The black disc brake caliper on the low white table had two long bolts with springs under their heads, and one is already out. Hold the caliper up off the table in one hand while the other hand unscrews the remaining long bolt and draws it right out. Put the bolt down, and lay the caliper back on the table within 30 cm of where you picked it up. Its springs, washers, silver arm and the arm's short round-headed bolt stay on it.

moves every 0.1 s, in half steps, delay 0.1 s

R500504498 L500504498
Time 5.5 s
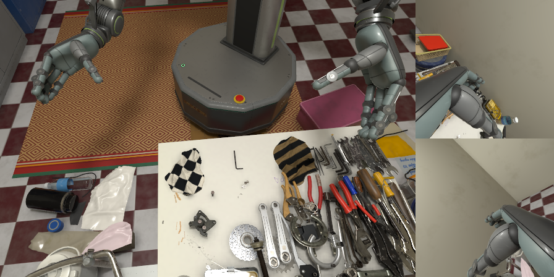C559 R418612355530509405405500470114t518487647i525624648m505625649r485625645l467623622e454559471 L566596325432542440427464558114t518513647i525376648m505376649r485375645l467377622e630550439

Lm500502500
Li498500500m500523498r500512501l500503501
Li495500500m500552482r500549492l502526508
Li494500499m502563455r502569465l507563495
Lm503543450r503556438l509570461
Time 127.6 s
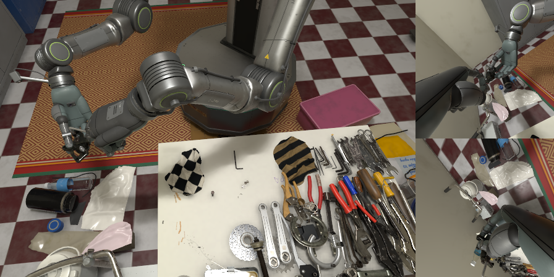C559 R410645333538499408489599495001t517545647i525565649m505563649r485562644l467562630e435634457 L450631328490600498599510510000t539407612i534370644m506452576r488455570l474455565e535629367

L488502577
L470500571
L454498558
L442496545
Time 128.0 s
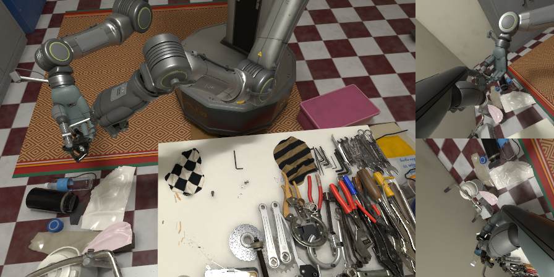C559 R410645333538499408489599495001t518545647i525565649m505563649r485562644l467562630e435634457 L447632341491600499599509510000t539407612i534370645m506452576r488455570l474455565e529635378

L436494528
L434494513
L436494497i500499500
L440494484
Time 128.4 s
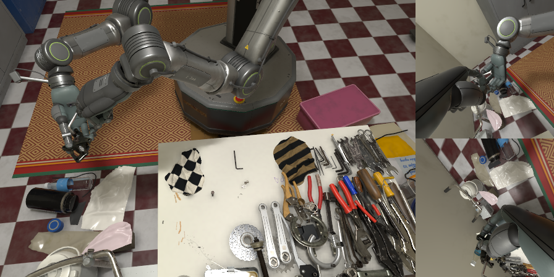C559 R410645333538499408489599495001t518545647i525565649m505563649r485561644l467562630e435634457 L436631344491600499599509510000t539407612i534370645m506452576r488455570l474455565e520632382

L447496473
L452496465i500499499
L457496458
L462498453i500498499
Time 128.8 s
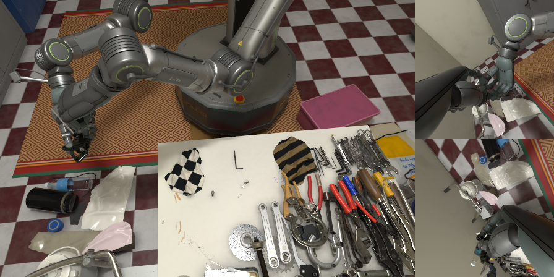C559 R410645333538500408489599495001t518545647i525565649m505563649r485561644l467562630e435634456 L428630340492600499599508510000t539407612i534370644m506452576r488455570l474455565e515627378

L469498445
L480500439
L495502431
L510502429
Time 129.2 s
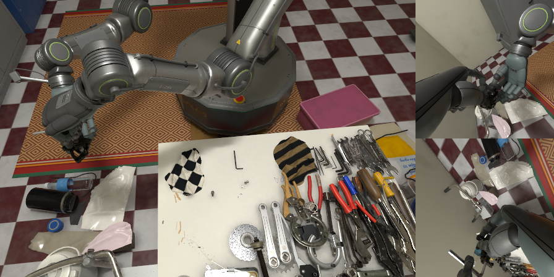C559 R410645333538500408489599495001t518545647i525565649m505563649r485561644l467562630e435634456 L424630332492600499599508510000t539407612i535368644m506452576r488455570l474455565e514622373

L529502431
L546500440
L563502452i499501501
L569504467
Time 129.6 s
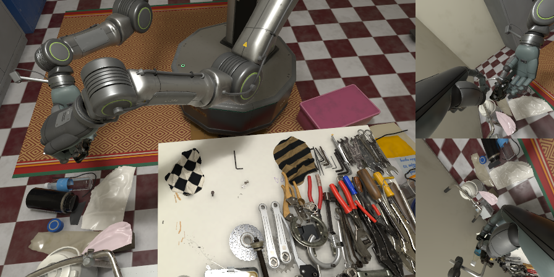C559 R410645333538500408489599495001t518545647i525565649m505563649r485562644l467562630e435634456 L428630321491600499599509510000t539407612i535368644m506452576r488455570l474455565e518619365

L555504481
hold
hold
hold
